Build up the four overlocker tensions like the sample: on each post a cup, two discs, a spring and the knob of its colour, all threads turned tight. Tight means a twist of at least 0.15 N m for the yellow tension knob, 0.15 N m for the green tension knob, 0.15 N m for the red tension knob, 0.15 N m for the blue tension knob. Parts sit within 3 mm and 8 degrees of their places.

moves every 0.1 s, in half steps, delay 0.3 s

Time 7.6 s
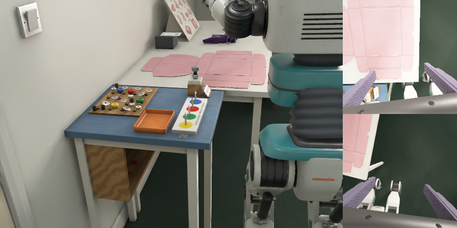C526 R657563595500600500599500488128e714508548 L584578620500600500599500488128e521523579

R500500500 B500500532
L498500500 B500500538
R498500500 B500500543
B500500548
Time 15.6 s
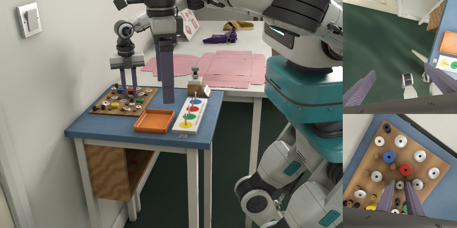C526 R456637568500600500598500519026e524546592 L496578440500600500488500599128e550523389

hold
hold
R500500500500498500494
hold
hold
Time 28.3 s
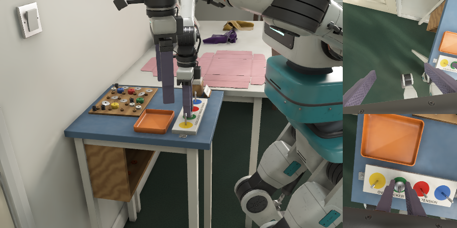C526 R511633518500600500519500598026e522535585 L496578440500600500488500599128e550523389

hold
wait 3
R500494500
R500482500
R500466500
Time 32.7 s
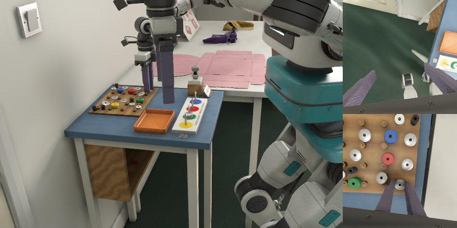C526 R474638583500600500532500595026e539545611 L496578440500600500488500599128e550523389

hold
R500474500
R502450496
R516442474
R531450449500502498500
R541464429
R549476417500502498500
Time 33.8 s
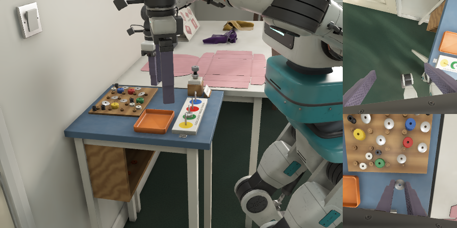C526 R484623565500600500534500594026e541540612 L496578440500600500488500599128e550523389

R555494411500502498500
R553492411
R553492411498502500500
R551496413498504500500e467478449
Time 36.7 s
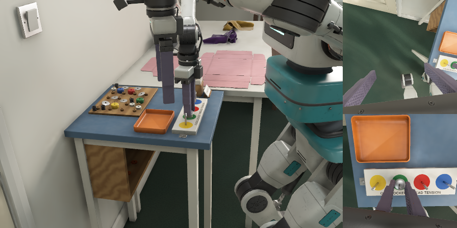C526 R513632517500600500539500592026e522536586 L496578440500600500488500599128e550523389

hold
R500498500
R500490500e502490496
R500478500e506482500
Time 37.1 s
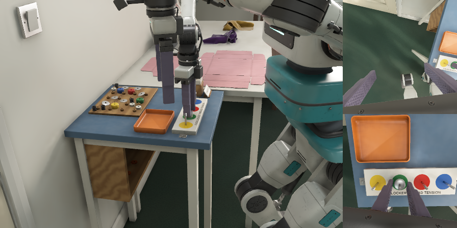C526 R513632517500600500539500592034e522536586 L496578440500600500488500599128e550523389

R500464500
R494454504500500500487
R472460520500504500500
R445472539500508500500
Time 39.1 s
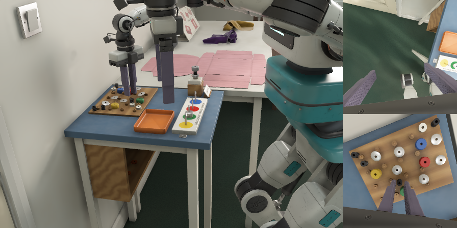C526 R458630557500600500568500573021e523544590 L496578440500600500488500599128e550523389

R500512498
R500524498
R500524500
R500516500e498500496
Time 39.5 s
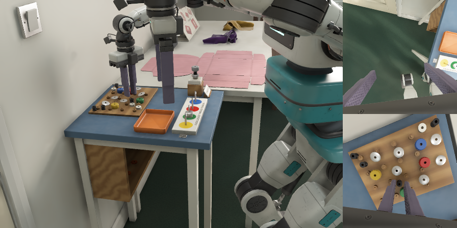C526 R458630557500600500568500573021e523544590 L496578440500600500488500599128e550523389

R500512500
R500506498
R500504500
hold
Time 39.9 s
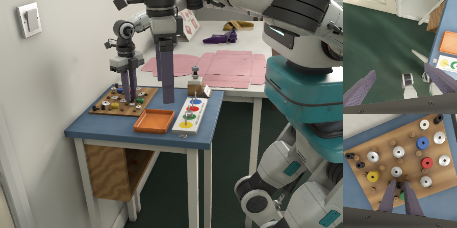C526 R458635557500600500568500573021e522546590 L496578440500600500488500599128e550523389

hold
R500500500500500500491
hold
hold
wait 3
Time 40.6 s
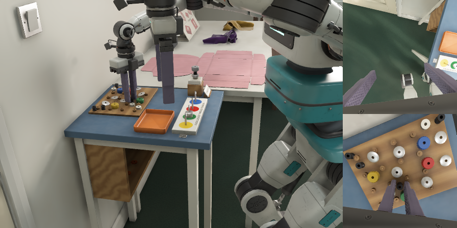C526 R458636557500600500568500573021e522546589 L496578440500600500488500599128e550523389

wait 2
R500484500
R504466498
R520454488
R540452473
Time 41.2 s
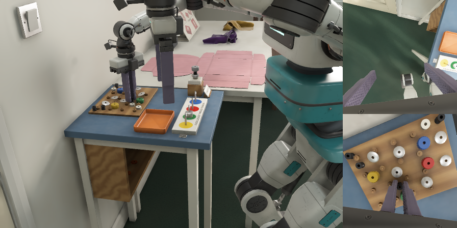C526 R458636557500600500568500573014e522546589 L496578440500600500488500599128e550523389

R561460455500502500500
R577470443500504498500
R585480439500504498500
R589486437e512474508
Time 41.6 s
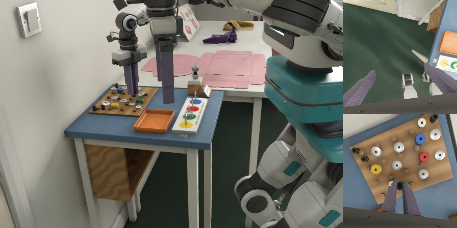C526 R462627554500600500568500573014e525541592 L496578440500600500488500599128e550523389

R589486437500504498500e508474500
R589486437e504476494
R589488435498502498500e500478488
R587490437498502498500
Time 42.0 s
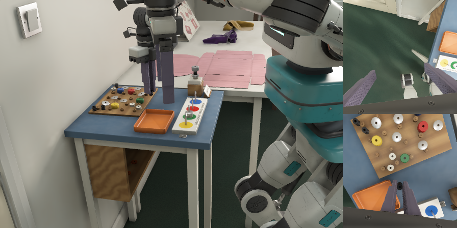C526 R481621541499600500570500571014e528535596 L496578440500600500488500599128e550523389

R579496443500504498500
R565502451
R547512465498502498500
R530518480498502498500
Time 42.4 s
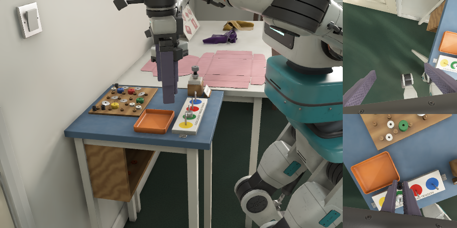C526 R500619527499600500572500570014e528529593 L496578440500600500488500599128e550523389

R514512492
hold
R500500500
hold
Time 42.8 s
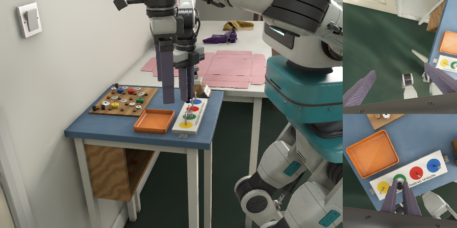C526 R511621519500600500573500568014e526529588 L496578440500600500488500599128e550523389

hold
R500504500
R500506500
R500510500
R500512500
R500520500
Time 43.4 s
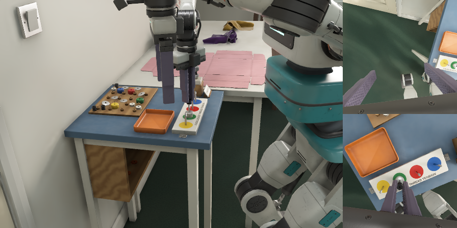C526 R512621518500600500573500568014e526529588 L496578440500600500488500599128e550523389

R500528500
R500526500
R500520500
R500510500
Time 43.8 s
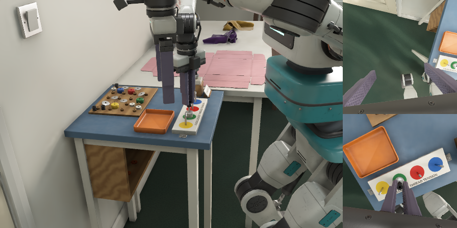C526 R512624518500600500573500568014e525530588 L496578440500600500488500599128e550523389

hold
hold
R500500500500500500520
hold
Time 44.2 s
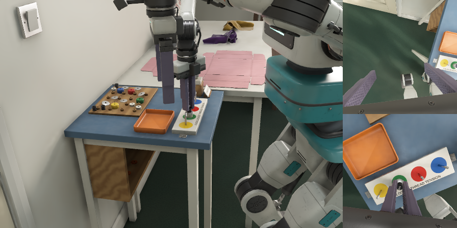C526 R512629518500600500573500568014e524533587 L496578440500600500488500599128e550523389

hold
hold
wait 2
R500488500e504488498
R500470500
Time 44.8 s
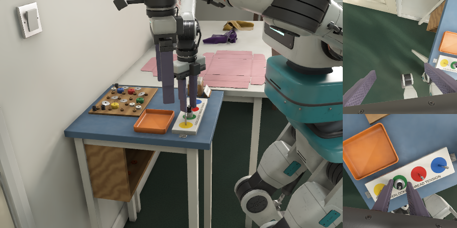C526 R512629518500600500573500568034e524533587 L496578440500600500488500599128e550523389

R488462510500506500500
R466470527500514500500
R447484545500522500500
R433496555500528500500
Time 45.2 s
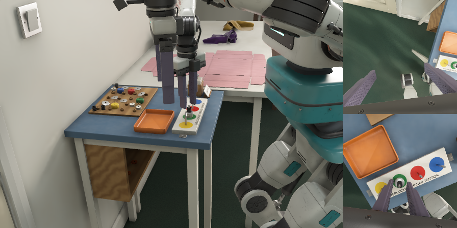C526 R511624519500600500574500567034e526530588 L496578440500600500488500599128e550523389

R427504561502530500500
R425508561502530500500e508510520
R425510561500530502500e506508514
R425510563500530502500
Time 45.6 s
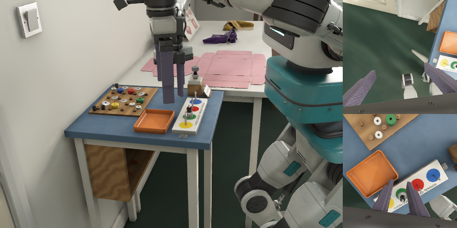C526 R499622529500600500585500553034e528531594 L496578440500600500488500599128e550523389

R427512561500532500500
R427514559500532500500
R435520555502530502500
R445524545502530502500
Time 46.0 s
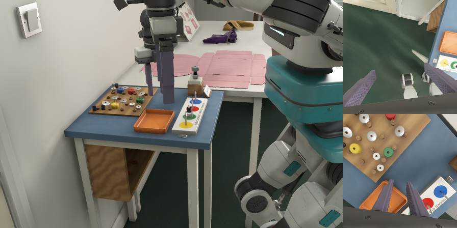C526 R482624543500600499595500532034e529534597 L496578440500600500488500599128e550523389

R460526531502528502500
R476528518500524502500
R488522508500518502500
R496510502
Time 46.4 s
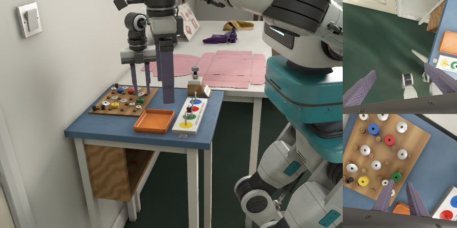C526 R469629554501600500600499508034e527538596 L496578440500600500488500599128e550523389

hold
hold
R500508500
R498514500500502500500
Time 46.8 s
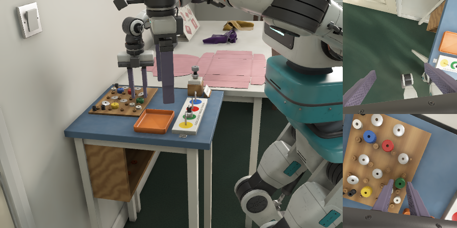C526 R467632555500600500600500498034e526541595 L496578440500600500488500599128e550523389

R498518500
R500516500
R500512500
R500506498
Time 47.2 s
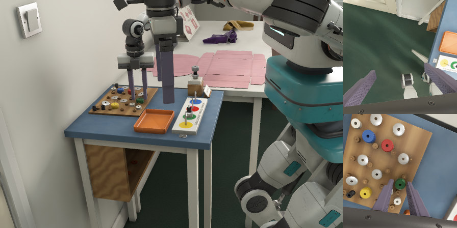C526 R467634555500600500600500497034e526541595 L496578440500600500488500599128e550523389

hold
hold
R500500500500500500487
hold
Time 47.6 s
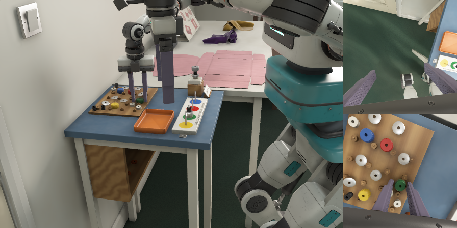C526 R467636555500600500600500497034e525543594 L496578440500600500488500599128e550523389

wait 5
R500502500500500500492
hold
hold
R500484500
R504466498500498500500
R516454488500488500500e510470506
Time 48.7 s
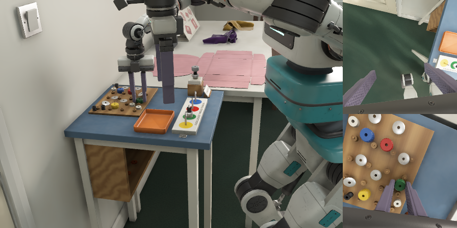C526 R467636555500600500600500497028e525543594 L496578440500600500488500599128e550523389

R532452473500478500500
R551460457500472500500
R567470445500468498500
R575478439500464498500
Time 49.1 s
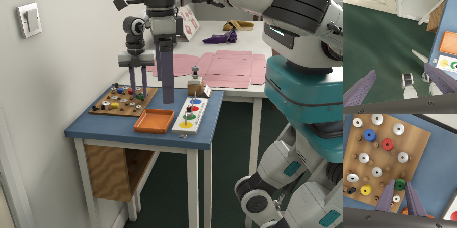C526 R469629553500600500600500503028e528537596 L496578440500600500488500599128e550523389

R577484437500464498500
R579486437500466498500
R577486437500466498500e498478486
R577488437500464498500e494478478
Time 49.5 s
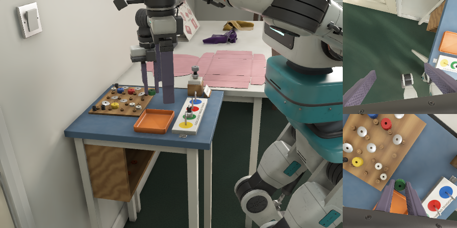C526 R484623541499600500596500529028e529533597 L496578440500600500488500599128e550523389

R575490439500464498500e490482474
R567496445500466500500
R555502453498466500500
R539512467498468498500
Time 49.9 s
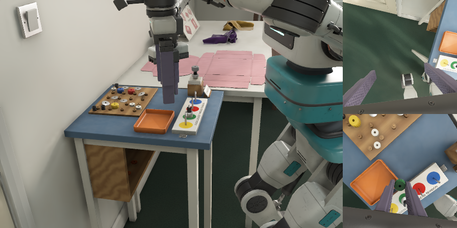C526 R501620527500600501584500554028e528529592 L496578440500600500488500599128e550523389

R524516480500476498500
R510512492500486498500
R502504498
hold
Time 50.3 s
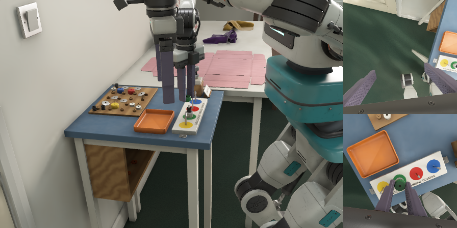C526 R512620519499600500570500571028e526528588 L496578440500600500488500599128e550523389

hold
R500502500
R500506500
R500510500
R498512500
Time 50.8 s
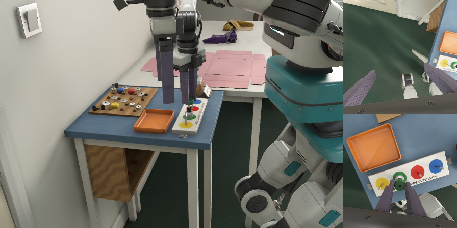C526 R513622517500600500566500575028e525529587 L496578440500600500488500599128e550523389

R500510500
R500508500
R500506500
hold
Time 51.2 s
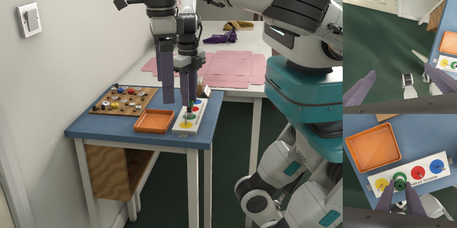C526 R513624517500600500566500575028e524530587 L496578440500600500488500599128e550523389

hold
R500504500500544500500
R500504500500586500500e502488494
R500504500500600500500
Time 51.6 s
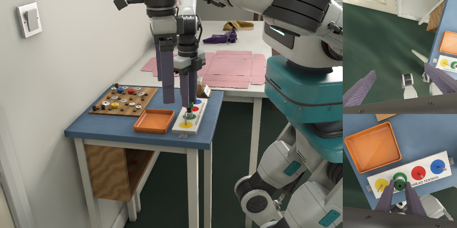C526 R513625517500600500566500575028e524530587 L496578440500600500488500599128e550523389

R500504500500602500500
R500504500500602500500e502486494
R500504502500602500500
R500504502500602500500
